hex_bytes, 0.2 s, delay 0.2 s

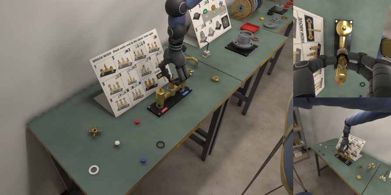R 122 712 877, 0 100 0, 71 0 -70, 27, tips 0 -26 158, 15 23 160, -15 24 160. Camera 844, 0 69 73, 100 0 0

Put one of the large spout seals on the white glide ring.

8007FE8B380A7EF801EBB800800800800800800800800800
